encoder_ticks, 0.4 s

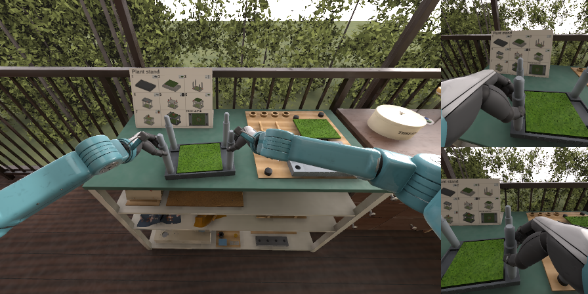R joints 75 34 -84 104 26 -57 119, 576 -40 153, 23 61 -75, 94 -34 0, 22, tips 16 27 124, 24 64 126, 7 65 126. L joints 45 52 -48 116 27 -62 100, 555 201 151, 32 -55 -77, -87 -49 -1, 22, tips 15 -28 124, 24 -65 125, 7 -65 125. Torso joints 338. Base. Head 0 44. Camera 140 0 559, 72 0 -69, 0 -100 0
2902,2434,1091,3232,2345,1399,3398,22,16,27,124,24,64,126,7,65,126,2563,2635,1500,3369,2359,1347,3184,22,15,-28,124,24,-65,125,7,-65,125,338,0,0,2048,2048,2544

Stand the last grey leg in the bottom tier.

2875,2430,1088,3217,2315,1415,3404,7,16,37,122,24,61,125,7,58,124,2538,2628,1496,3356,2329,1367,3194,7,16,-39,121,23,-59,123,6,-59,123,338,0,0,2048,2048,2544
